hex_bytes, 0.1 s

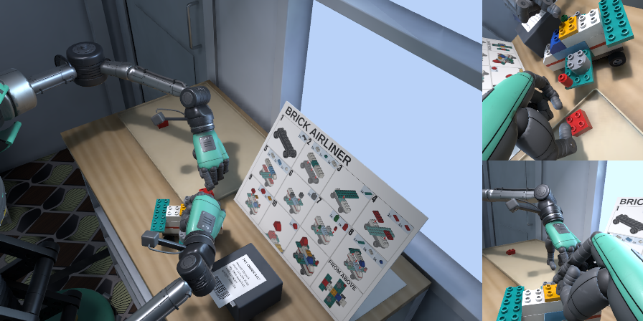R -117 757 648, -37 62 69, 46 -53 72, 0, tips 21 44 80, 17 48 124, 6 44 75, -10 40 66, -22 39 60. L -89 831 788, -1 100 -1, -36 0 93, 11, tips 17 -29 107, 18 -65 107, 6 -43 74, -10 -40 65, -21 -39 59. Base. Camera 1717, 0 69 72, 100 0 0

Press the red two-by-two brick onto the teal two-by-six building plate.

7FB80B81B7D983C817FFF8008008008008008008008008008008008008008008007FC80683B7FC8097F7E36800800800800800800800800800800800800800800800800800800
